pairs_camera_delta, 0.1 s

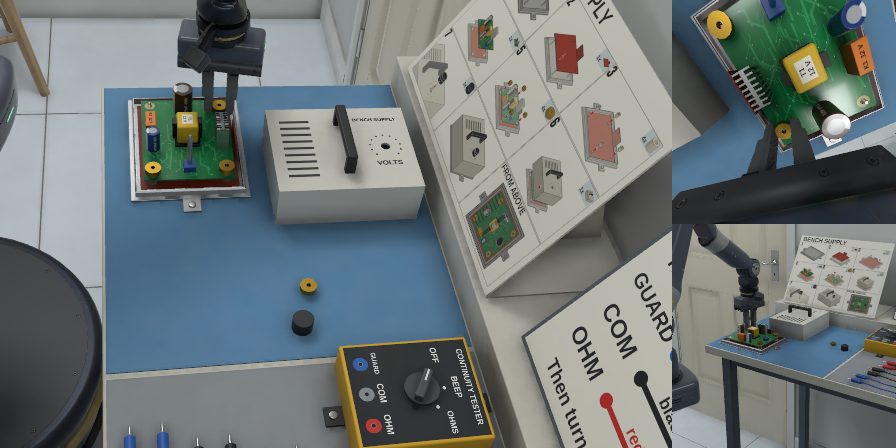R -164 -170 1262, -13 66 74, -99 -11 -8, 19. Base. Camera 886, 13 -65 -74

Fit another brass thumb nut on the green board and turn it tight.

position x=+0 y=+0 z=+0 rotation rx=-3.8 ry=+19.3 rz=+22.0 grip=-19
